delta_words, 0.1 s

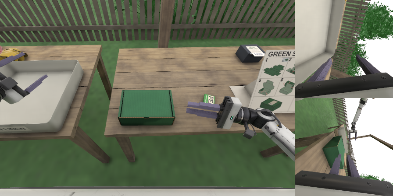R 179 451 291, -96 10 25, -1 -95 33, 22. L -497 360 441, 9 19 98, -38 -90 21, 100. Base. Head 0 53. Camera 1361, 0 80 60, 100 0 0

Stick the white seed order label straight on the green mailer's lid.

R right 1 up 1 near 2 tipaway 0 L right 1 up 2 near 1 tipaway 0 B475501467 E499500
